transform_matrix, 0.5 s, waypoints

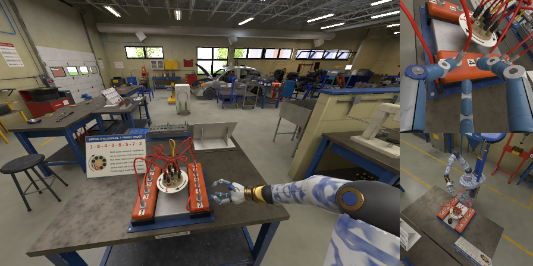R 487 212 187, 14 91 -39, 99 -15 0, 36, tips 0 -26 147, 23 13 147, -22 13 146. Base. Camera 29 174 751, 86 22 -46, 25 -97 0
matrix: 0.062 0.988 0.141 0.487 0.390 -0.154 0.908 0.212 0.919 -0.002 -0.395 0.187; gripper: 0.036; thumb: 0.000 -0.026 0.147; index: 0.023 0.013 0.147; middle: -0.022 0.013 0.146
base: 0.000 0.000 0.000

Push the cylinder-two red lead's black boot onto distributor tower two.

matrix: -0.250 0.935 0.252 0.469 0.358 -0.152 0.921 0.169 0.900 0.320 -0.297 0.132; gripper: 0.044; thumb: 0.000 -0.030 0.147; index: 0.026 0.015 0.147; middle: -0.026 0.015 0.146
